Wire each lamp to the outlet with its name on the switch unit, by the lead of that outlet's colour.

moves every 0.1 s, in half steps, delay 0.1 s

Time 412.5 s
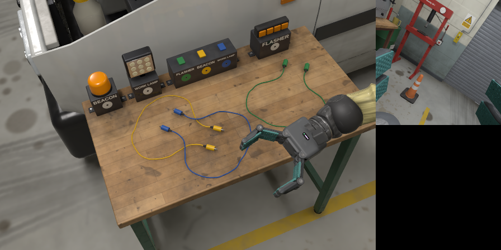C555 R521691352415507448448475582112e678634376

hold
B503500504
B511500515
B521501531
R495504505 B530501545
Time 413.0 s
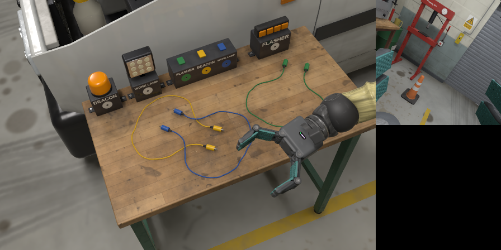C555 R518691352417507445445475580112e675635380

R493504503 B538502554
B545503564
R496500501 B548503569
B549503569
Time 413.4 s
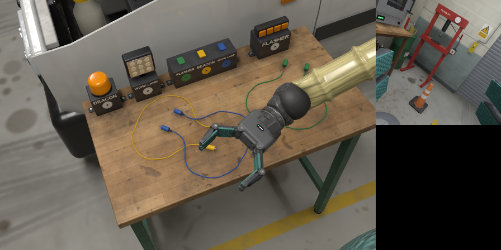C555 R498691354428507431432475569112e650635407

B548503567
B544503562
B537502553
B528501540
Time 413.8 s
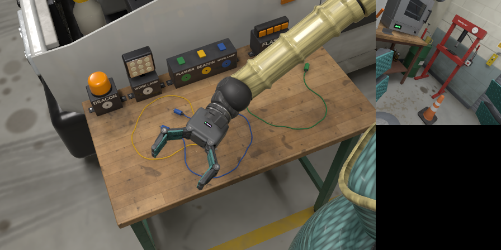C555 R475691353443507418419475554112e613634436

B519501526
B509500512
R504498501
hold
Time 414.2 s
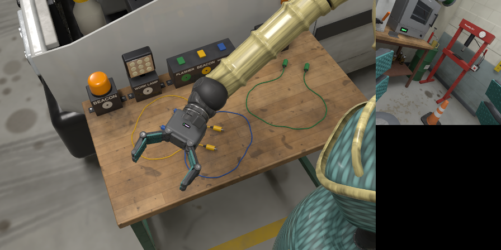C555 R467691352448507415416475549112e596634445

hold
R498502500
hold
hold
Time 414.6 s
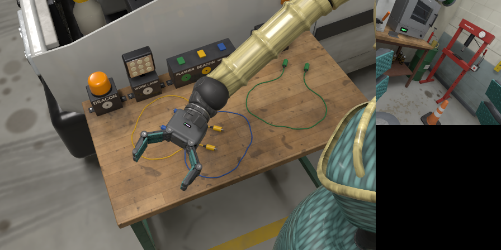C555 R468691352448507415416475549112e596635445

hold
hold
hold
R498500500
R495502503502502502500
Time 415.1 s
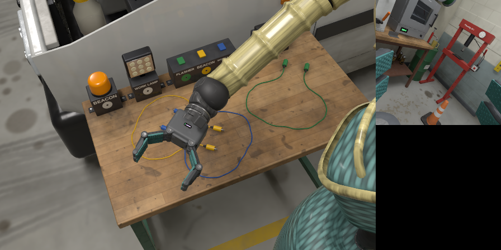C555 R468691352448507415416475549112e596635445

R491504506504504503500
R484506511507506505500
R479508514509508508500e496500499
R474512520511510508500e494500499
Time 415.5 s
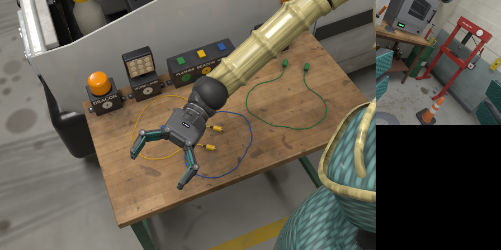C555 R465692354445508417419470550112e596635446

R469514525515512509500e494502501
R464516530516514511500e493504503
R461520533518514512500e491504502
R460524539522516512500e491506502
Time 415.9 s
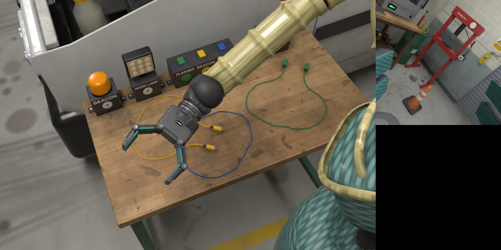C555 R458695360437513423426459554112e594636446

R457526545526516513500e493506505
R456528549528516511500e491506504
R458532553533518510500e489506504
R457536557535518511500e489506504
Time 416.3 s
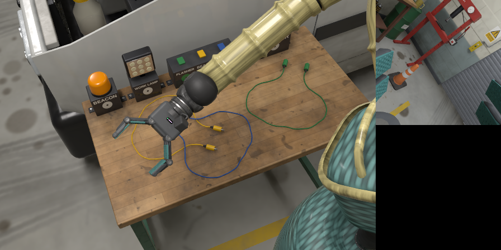C555 R449701370427521434437442551112e592637447

R458540561537516509500
R462544564540514505500e487510504
R465546567542514502500e487506504
R469548569545512500500e487508504
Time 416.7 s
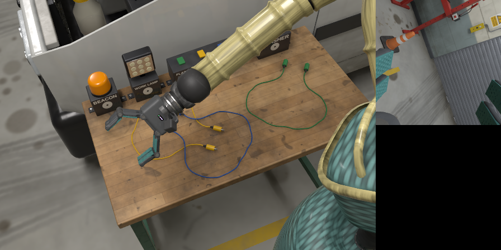C555 R440711384419533451446425539112e589639448

R475550571545508496500e487512506
R480554574546506494500e487512506
R484554574546504492500e486512508
R491554572547502488500e486516510
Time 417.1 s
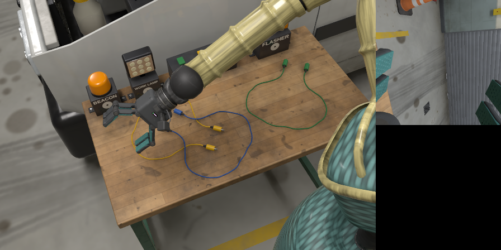C555 R435722400418548469446417515112e586640448

R498564577550498483500e484516509
R502562574546494480500e483512505
R508556565543492479500e482506499
R513552559541488477500e482504499
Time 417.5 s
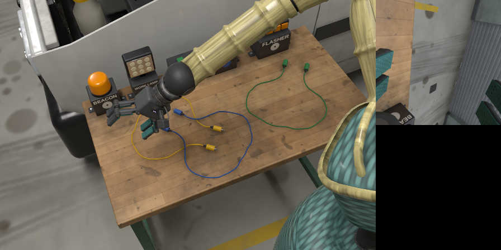C555 R435735415426566486436425486112e583644451

R518550556537486474500e482504499
R523550553533484474500e482506499
R526548548531480473500e484508501
R529542542528478471500e484508501
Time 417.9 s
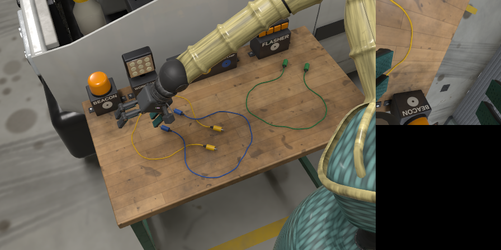C555 R440746427441581498427445460112e579646451

R530540536524478470500e484508501
R533538533520478471500e484508499
R533532529517478473500e486506499
R534530525513476474500e486508501
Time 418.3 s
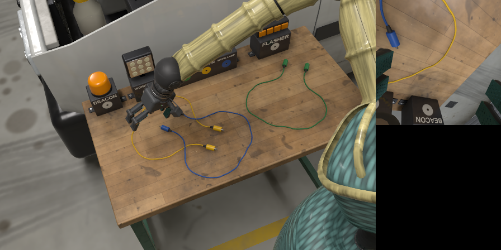C555 R447755435460592503426470439112e576648452

R531526520511476476500e486506501
R529524518509478475500e486508501
R528518513506480477500e488508500
R526514511504480480500e490506500
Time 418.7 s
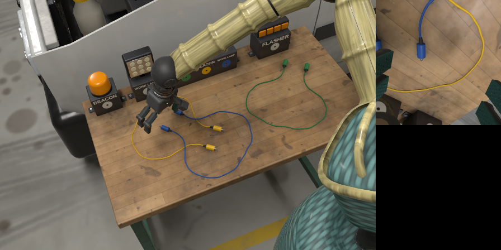C555 R454760439477597505434488426112e573650453

R525512509501482482500e492504500
R523512508501484484500e492504500
R519510506501486486500e492506500
R515508505500488488500e494504501
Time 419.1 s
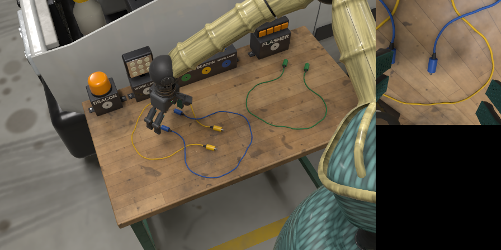C555 R459763442489599503444497417112e572651453

R512506502500490490500e494502499
R508504501499492494500
R506502501501496496500
hold
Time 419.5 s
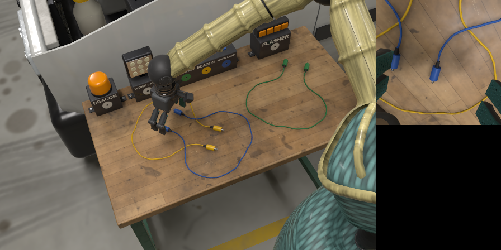C555 R462764442495600502450499413112e571652453

hold
hold
R496520501500498500460
R491542504500498500460
R491556504498498500460
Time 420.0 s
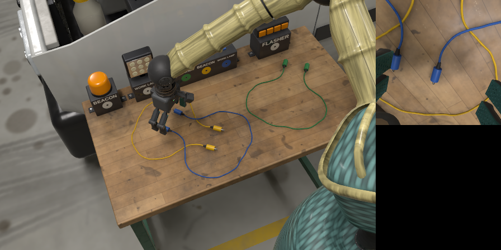C555 R462766442495600503451500413110e570653453

R493556503500498500460e476526508
R496548501500498500463e481520505
R498540500e483518503
R500532500
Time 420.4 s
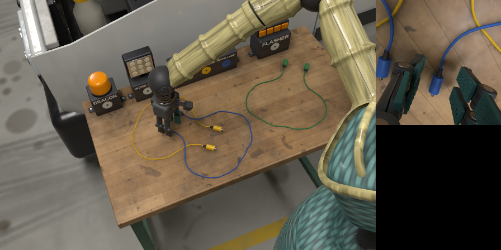C555 R460777443496600502452500412032e565659455

R500522500
R500510498
hold
hold
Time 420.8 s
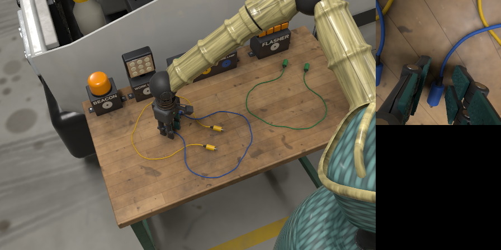C555 R460782443496600502452500412032e563662456

R500502500500500500468
hold
hold
hold
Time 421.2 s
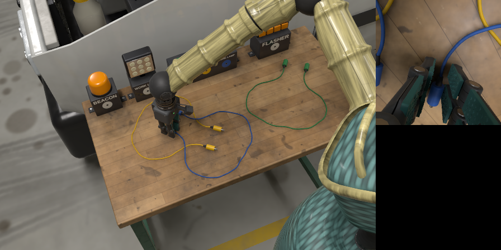C555 R460782443496600502452500412016e563662456

R500498500
R500478500
R498454500502506502500
R496436501506522511500
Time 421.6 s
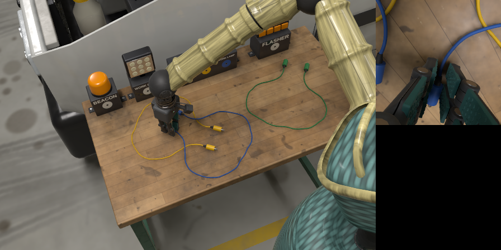C555 R460779444496600502451500413015e564661456

R491432506509536518500e522434468
R481442517507548518500
R471460525502552513500
R467494533496552501500
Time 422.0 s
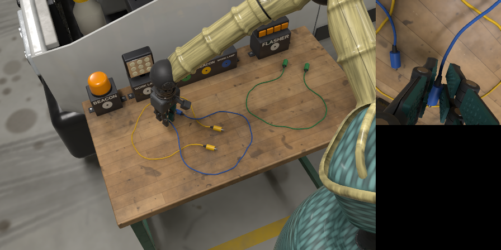C555 R457766446486599510428497431015e568649450

R469522535489548492500
R472536540488542486500e443538500
R476536542490534486500
R480524543496520491500
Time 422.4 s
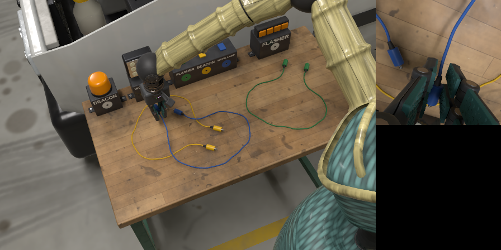C555 R451771454496600506409498459015e559653449

R484514544
R487506536
R489502526
R493500513
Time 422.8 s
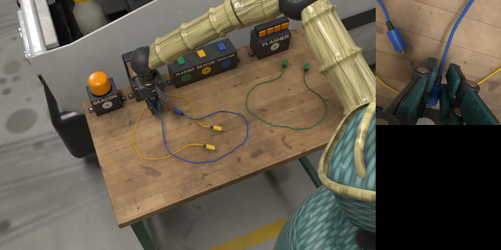C555 R447774463499600505407500464015e554660450

hold
R500498500
hold
hold
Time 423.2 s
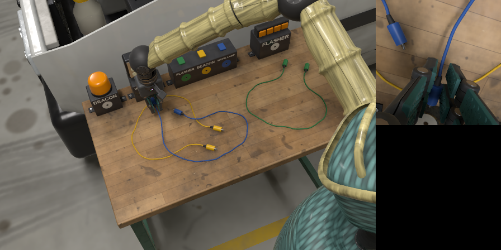C555 R447774464498600505407500464015e554661451

hold
R500500502
R497500506
R495500507
R494498509
R496498509
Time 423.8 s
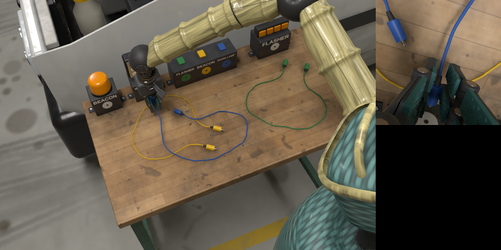C555 R446774465498600505407500464015e553662451

R496498509
R494498509
R494498509
R495500507
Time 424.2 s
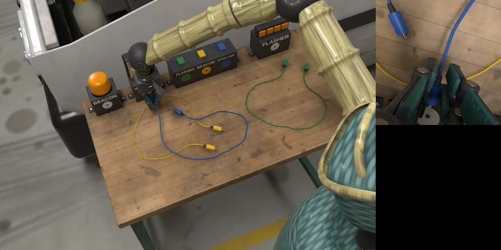C555 R445773467498600505407500464015e553663452

R495500507e494500497
R496500509
R496498509
R496500509
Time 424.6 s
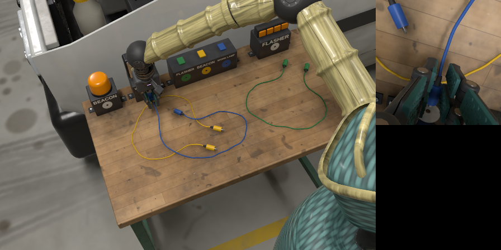C555 R444773469498600505407500464015e552664451

R496500509
R496500509
R496500511
R496500511
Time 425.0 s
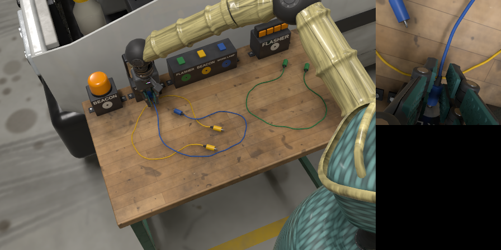C555 R443773471498600505407500464015e551665452

R495500513
R493500517
R492500519
R492502521
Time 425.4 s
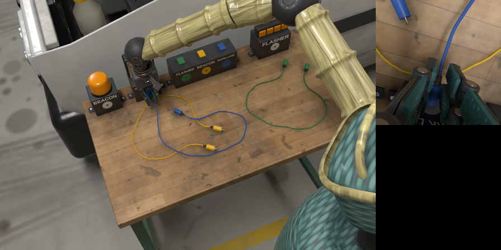C555 R443773472499600504407501464015e551666452

R492502521
R492502523
R498502502500500500500
R500502502502500502500
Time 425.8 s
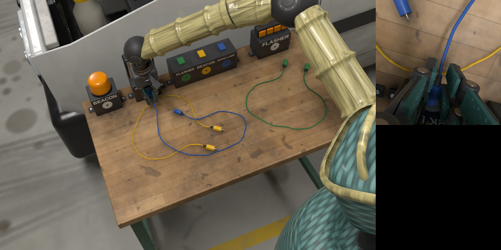C555 R443773473499600503407501464015e550668453

hold
hold
hold
hold
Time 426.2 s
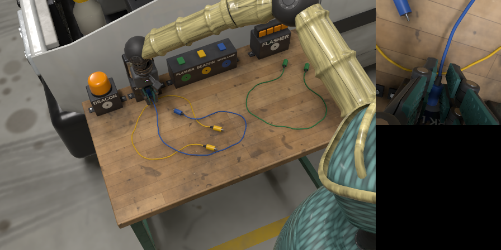C555 R443773473499600504407500464015e551667453

R500500502502500500500
R500500500
hold
hold
R500500500502500500540
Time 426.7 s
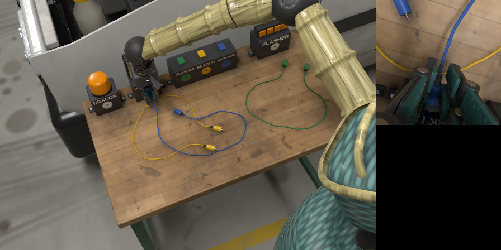C555 R443773473498600504407500464015e551667453

R500500500502500500540
R500500498500500500540
R500500498500500500523
hold
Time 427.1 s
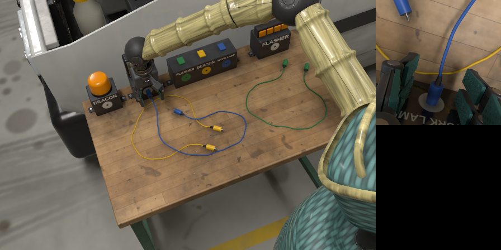C555 R443773473498600505407500464063e551666453

hold
R501488496
R504466491
R513450476501494504500
